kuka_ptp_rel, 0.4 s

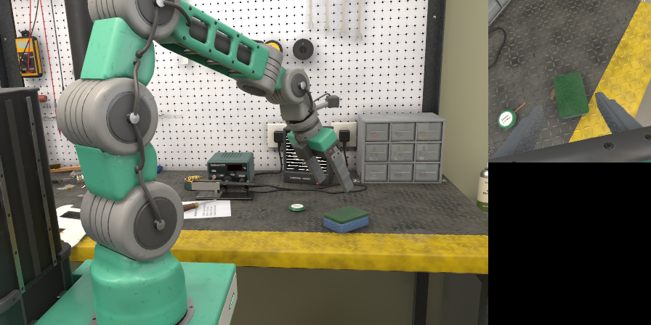R joints -57 -8 18 108 10 32 9, 378 401 122, 38 33 -86, 65 -76 0, 78. Torso joints 520. Camera 326 -598 422, -15 96 -24, 99 14 -4

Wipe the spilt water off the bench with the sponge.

END
